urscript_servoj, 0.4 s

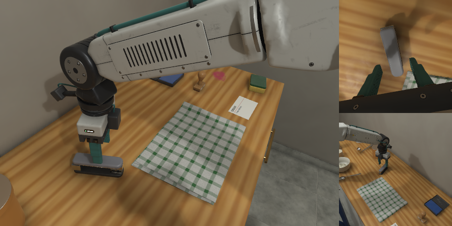R joints -46 31 86 0 63 -24, 692 446 83, 0 0 -100, 94 -34 0, 56. Camera 286 452 516, 72 -29 -62, -30 -95 10
servoj([-0.8069, 0.5473, 1.4981, -0.0032, 1.0993, -0.4117])
rq_move(125)

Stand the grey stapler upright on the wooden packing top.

servoj([-0.8167, 0.5857, 1.4893, -0.0032, 1.0692, -0.3992])
